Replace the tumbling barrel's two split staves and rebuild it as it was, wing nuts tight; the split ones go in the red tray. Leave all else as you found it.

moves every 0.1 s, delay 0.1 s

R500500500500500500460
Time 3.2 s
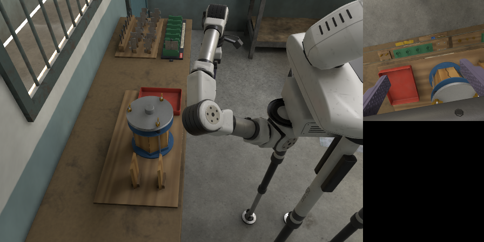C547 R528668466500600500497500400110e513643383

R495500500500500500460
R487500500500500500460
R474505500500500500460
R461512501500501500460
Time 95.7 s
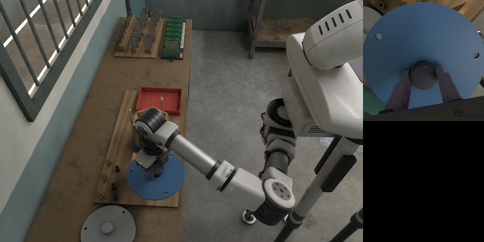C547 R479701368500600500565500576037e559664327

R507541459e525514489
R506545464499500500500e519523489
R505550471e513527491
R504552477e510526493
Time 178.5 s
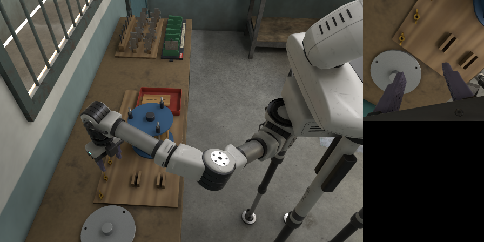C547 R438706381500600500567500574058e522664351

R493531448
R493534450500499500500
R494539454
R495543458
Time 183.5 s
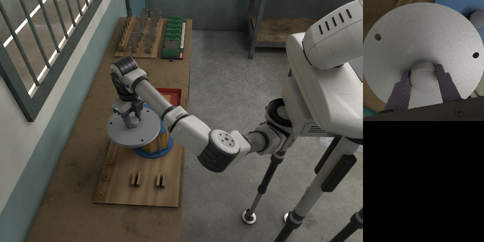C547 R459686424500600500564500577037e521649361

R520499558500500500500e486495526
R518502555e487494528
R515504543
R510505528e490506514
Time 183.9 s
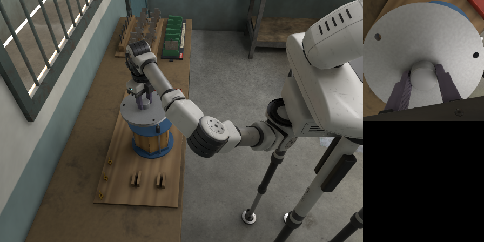C547 R467688446500600500564500577037e515648372

R505502513
hold
hold
hold
hold
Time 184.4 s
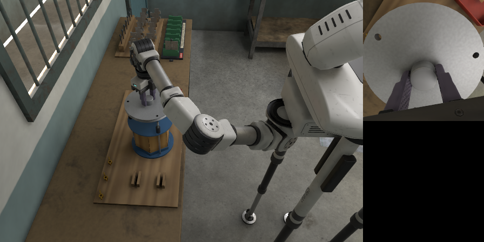C547 R468690449500600500564500577037e513650373

R500503499
R500508499
R500509499
R501506500
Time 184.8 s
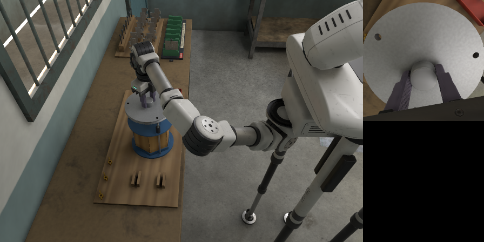C547 R468694449500600500564500577037e513651373

R501505500
R501504500
R500502499
hold
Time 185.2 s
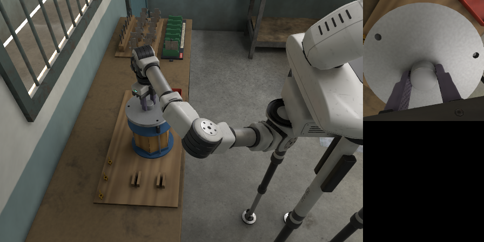C547 R468697449500600500564500577037e513653372

hold
R501496500500500500500
hold
R501497500
R500503500
R500509500
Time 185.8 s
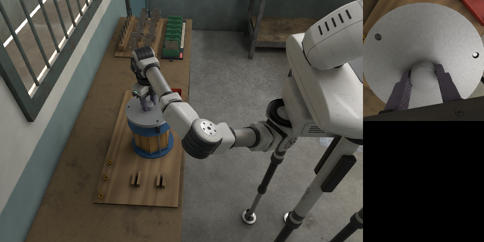C547 R468698449500600500564500577037e513653372

R500511500
R500509500
R500503500
R500499500
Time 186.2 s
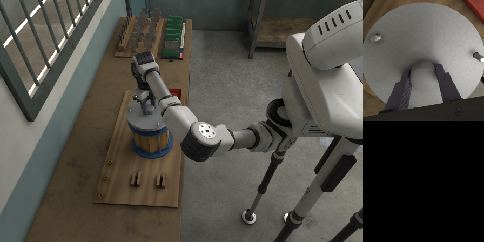C547 R468702449500600500564500577037e512655371

hold
hold
R500502500500500500521
hold
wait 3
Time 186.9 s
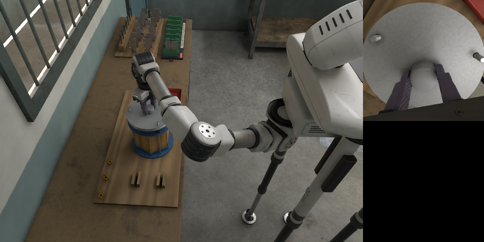C547 R468702449500600500564500577050e512655371

hold
hold
hold
R500487500
R500476499500500500495
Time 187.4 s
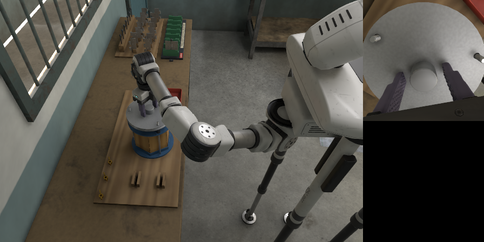C547 R468702449501600500564500577058e512655371

R495474492
R489481482500499500500
R479485468500495500500
R471487457500492500500
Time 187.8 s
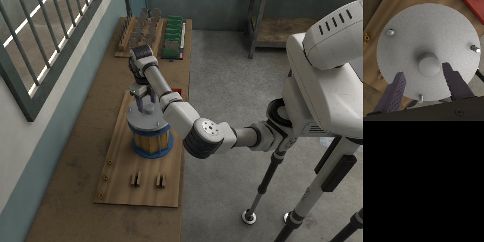C547 R465693444500600500563500578053e514652370

R467490450500488500500
R466494448500485500500
R465499448500482500500
R465504448499480500500
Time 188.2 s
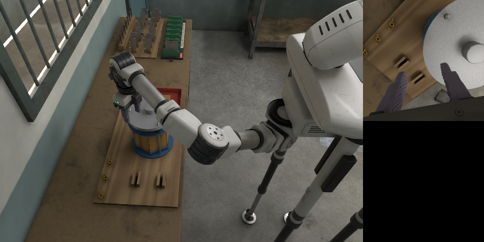C547 R451689424500600501548499588053e517652365

R465511448499478500500
R466517450499477500500
R468525452500476500500
R470533456500476501500
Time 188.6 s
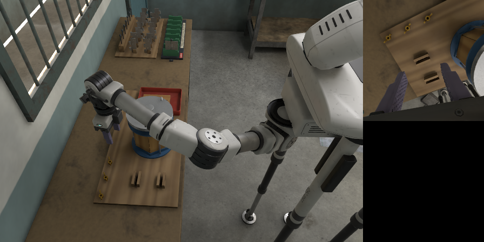C547 R436694402501600500517499598053e515657364

R473542461499477501500
R477548466499478501500
R481554474499480501500
R485558480499483500500
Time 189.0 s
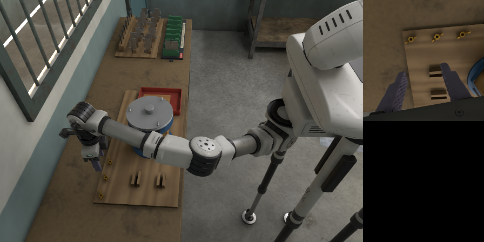C547 R426711386500600501485499599053e512667363

R490560487500488500500
R494557492500491501500
R497545496499495501500
R499530499
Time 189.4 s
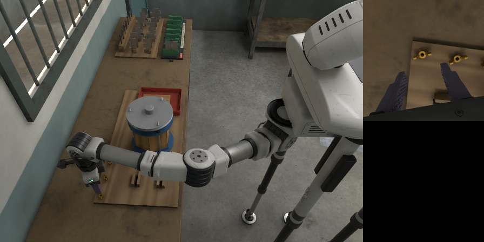C547 R422735381500600501468500595053e510678362

R500516500500499500500
R500505500
hold
hold
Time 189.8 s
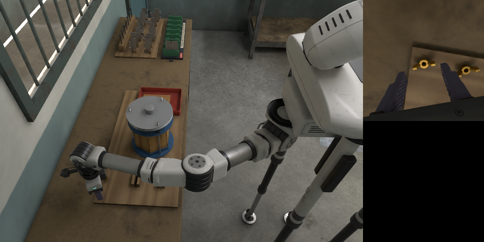C547 R422741381500600500467500594053e510680362

hold
R500509500
R500518500
R499523500
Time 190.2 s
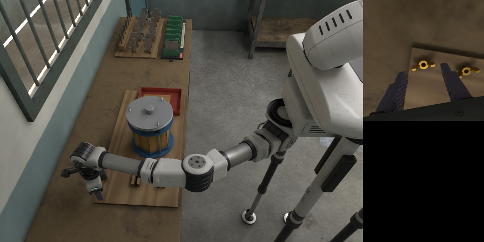C547 R422745381500600500467500594053e510681362

R499519500
R500511500
R500504500
hold
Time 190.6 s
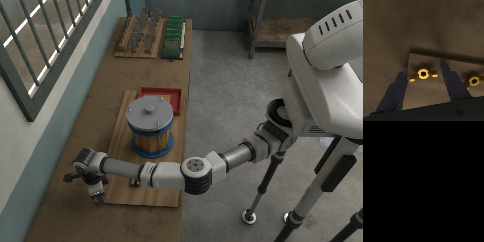C547 R422750381500600500467500594053e509684362

R500500500500501500460
R500500500500501500460
R500500500500500500460
hold
R500500500500500500460
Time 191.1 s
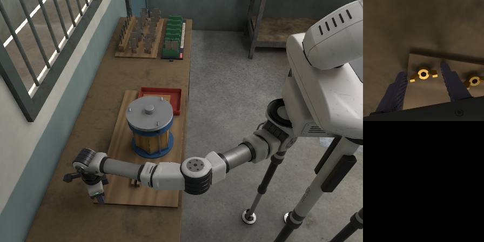C547 R422750381500600500467500595044e509684362

R500500500500500500460
hold
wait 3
R500489500
R500476501
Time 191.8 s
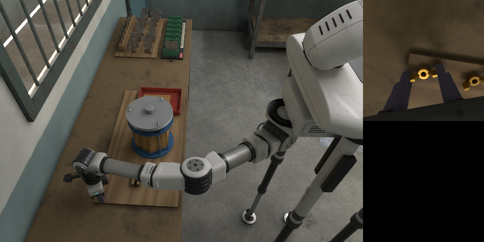C547 R422750381500600500467500595039e510683362

R501461503500501500500
R503451507500502500500
R505445513500504500500
R507445519500506500500
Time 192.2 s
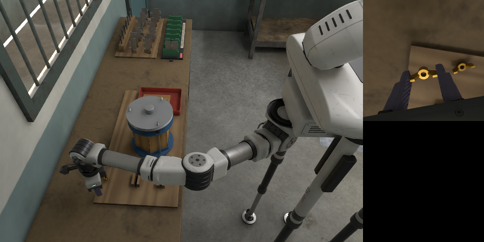C547 R422732383500600500469500595039e511674362

R509447526500507500500
R511450531500508500500
R514455537500509500500
R515460541500509499500
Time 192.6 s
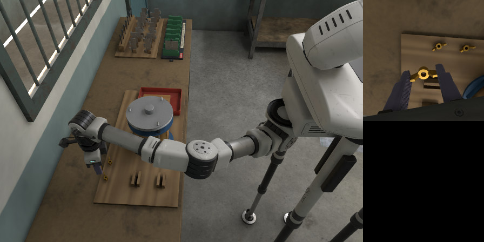C547 R426711394499600500480500598039e512663366

R516465545500509499500
R517469549501510500500
R519474551501510500500
R519478553500509500500
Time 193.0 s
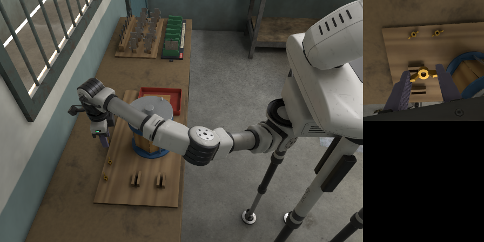C547 R434697414499600500493500600039e511655372

R519482553500508500500
R520485554500507500500
R520490553500505500500
R518495550500503500500
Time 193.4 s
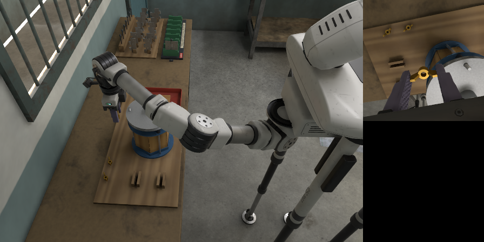C547 R442690436499600500505500600039e509651381

R513501539501502499500
R509504525
R504504511
R502502504
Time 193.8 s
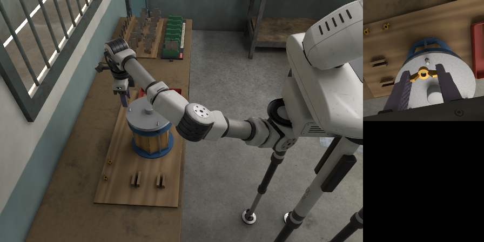C547 R447690450500600500507500600039e508651386

hold
hold
R499509499
R499518500
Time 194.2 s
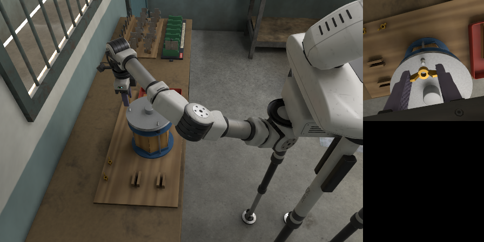C547 R447690451500600501507499600039e508652386

R499520500
R500516500
R500513500
R500512500500504500500
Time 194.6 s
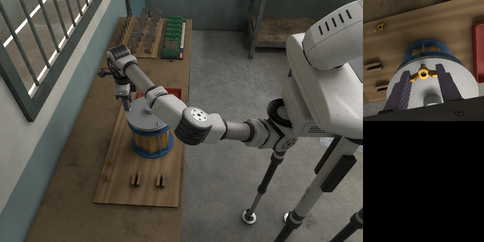C547 R447698451500600500507500600039e507655384

R500508500500523500500
R500503500500544501500
R499502500500556500500
R499502500500554500500
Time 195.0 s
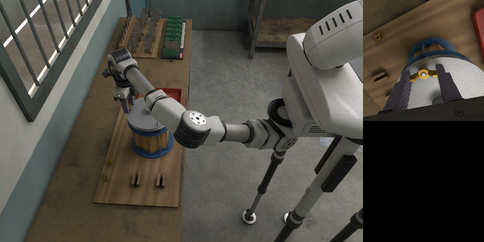C547 R447700451500600500547500588039e506658384

R499502500500535500500
R499502499500514500500
hold
hold
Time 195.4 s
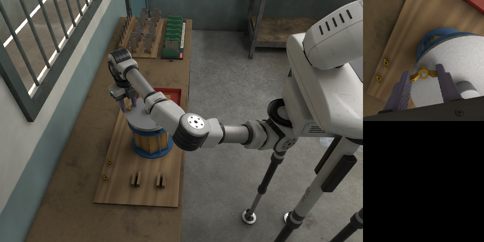C547 R447700451500600500578500562039e505659383

R499502500500500500511
hold
hold
hold
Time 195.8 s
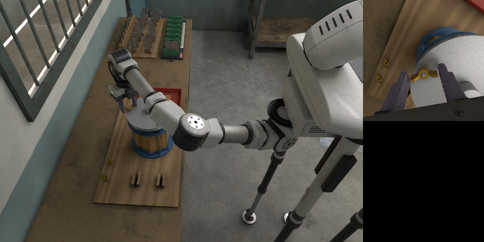C547 R447701451500600500578500562050e505659383

R499499500
R495496505
R490494510
R488495505
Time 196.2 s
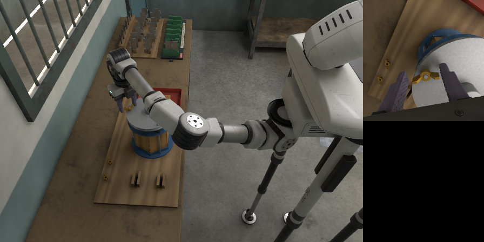C547 R445699453500600500578500562050e504659387

R489498494
R499500486500498500500
R510501484500495500500
R514500482500492500500
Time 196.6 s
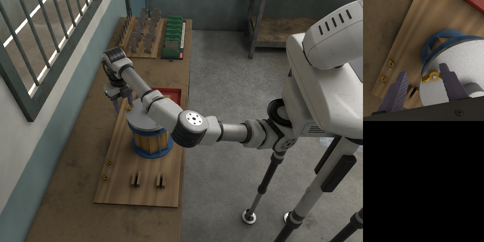C547 R444699449500600500576500564050e505659384

R511500479500491500500
R502500480500491500500
R494500484500491500500
R487500489500491500500
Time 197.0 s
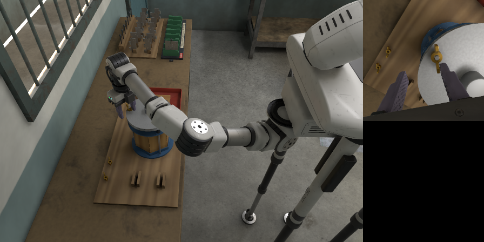C547 R446699442500600501567500574051e508658378

R483500495500491500500
R483501505500491500500
R485501512499491500500
R490501516499491500500
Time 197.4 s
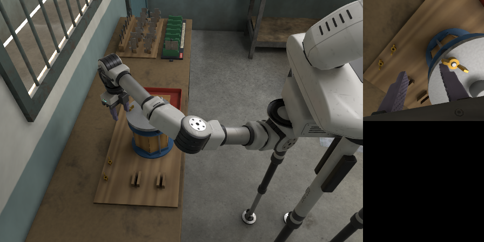C547 R439699442500600500557500582050e505659383

R497500518500491500500
R507500515500491500500
R514500511500491501500
R520500505501491501500
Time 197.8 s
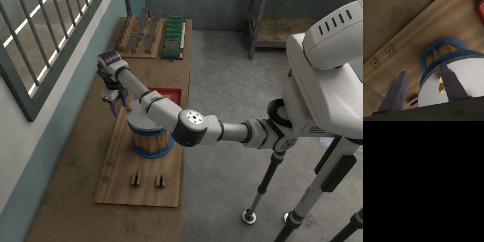C547 R441699447500600500546500589049e505658386

R523499499501491500500
R522499491500491499500
R519499485500491499500
R510500482500491500500
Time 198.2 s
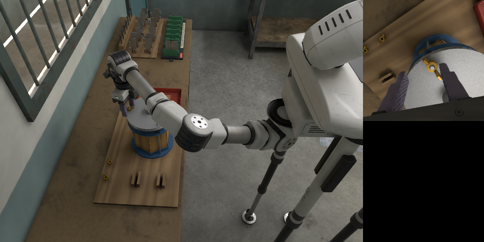C547 R449699445500600500534500594050e508656378

R501500482500491500500
R492500485500491499500
R485500489500491499500
R481501497500491500500
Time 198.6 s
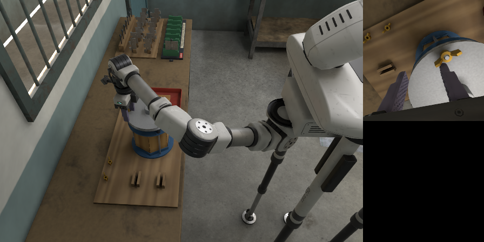C547 R447699439500600501521499598050e510656375

R481501504499491500500
R485501510499491500500
R492501515500491500500
R501500517500491501500
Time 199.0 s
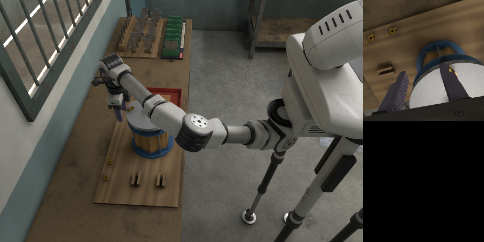C547 R442699442501600500509500600049e507656382

R509500516500491501500
R517500513500491501500
R522500508500491500500
R524500501500491500500
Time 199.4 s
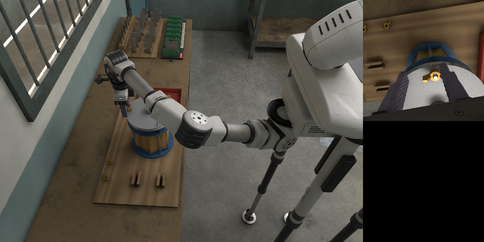C547 R447700447500600500495500600050e508654381

R522500493500491500500
R515499487501491500500
R507499484501491500500
R498500484500491500500
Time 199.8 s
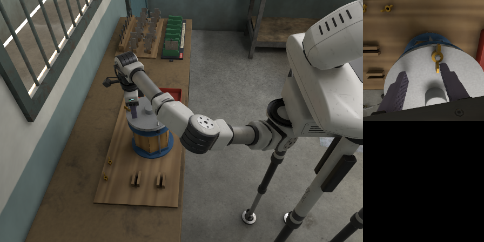C547 R454700443500600501482499598050e512652374

R490500485499491499500
R483500490499491499500
R481501496500491500500
R482501503500491501500
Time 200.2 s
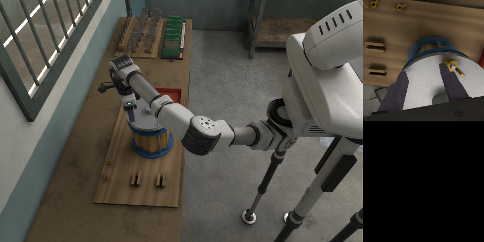C547 R448700439500600500470500595050e511652375

R487501510500491500500
R495500516500491500500
R502500519500491501500
R511500518500491501500e499499504
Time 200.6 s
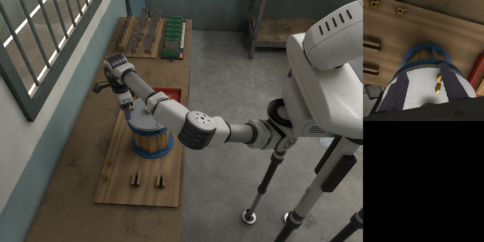C547 R446700444500600500457500591049e509652381

R518500516500491500500e499503498
R522500510501491500500e500506491
R523500504501492500500e503503487
R518500495500492500500
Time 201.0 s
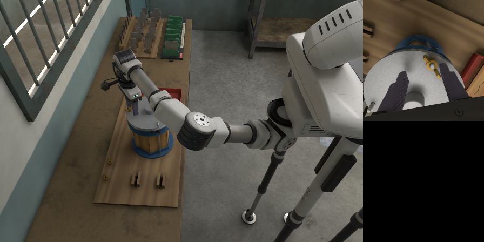C547 R454700449499600500446499584050e509654378

R512500489500491499500
R505500484500491499500
R497500482500491499500
R489500483500491500500
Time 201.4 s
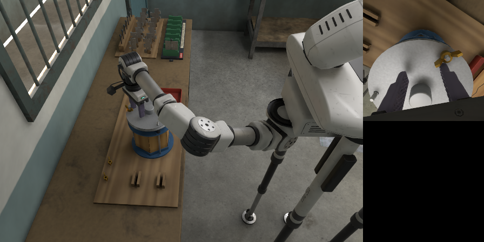C547 R456700444500600501436499577050e512653373

R484500488499491500500
R482500495499490500500
R484500504500490500500
R489501513500491500500
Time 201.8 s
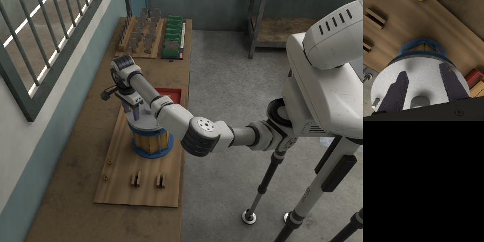C547 R450700441500600500426500567049e511653375

R493501517500492500500
R492501517500495501500
R490500513500498501500
R494501510
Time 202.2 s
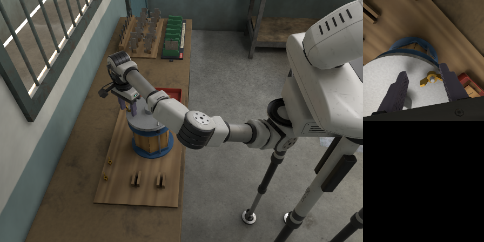C547 R446700447500600500421500562050e508653382

R500502508
R504503507
R504503505
hold
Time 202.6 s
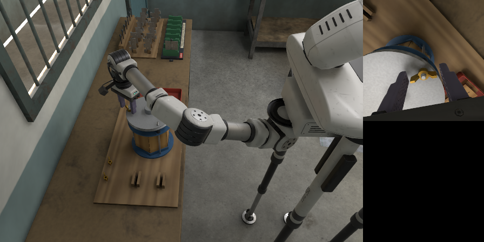C547 R447701450500600500421500562050e507654384

R501501501
R500500500500500500460
R500500500500500500460
R500500500500500500460
hold
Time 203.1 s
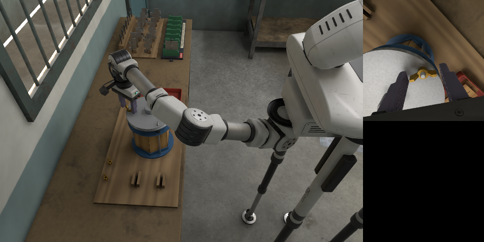C547 R447701451500600500421500562048e507654384

R500500500500500500460
R500500500500500500490
R500500500500503500490
R500500500500523500490
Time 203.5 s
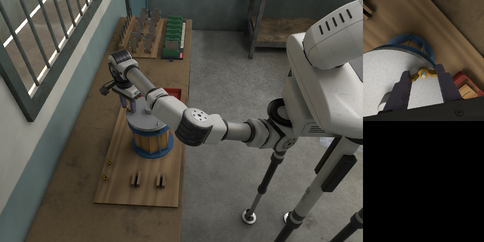C547 R447701450500600500422500563039e507654384

R500500500500544500500
R500500500500555500500
R500500500500558500500
R500500500500558500500
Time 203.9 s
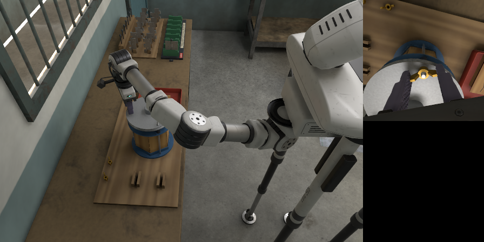C547 R447701451500600500482500598039e506657383

R500500500500554500500
R500500500500535500500
R500500500500515500500
hold
